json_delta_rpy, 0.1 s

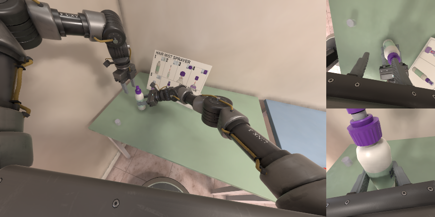R 608 230 72, -6 93 -37, 100 6 0, 50. L 571 255 209, 0 0 -100, 95 -33 0, 53. Base. Camera 126 9 601, 63 9 -77, 13 -99 0

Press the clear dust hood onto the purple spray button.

{"right": {"grip": 0.37}, "left": {"position": {"x": -15.5, "y": 11.7, "z": -11.3}, "rotation": {"roll": 0.0, "pitch": 0.1, "yaw": -3.3}, "grip": 0.51}}
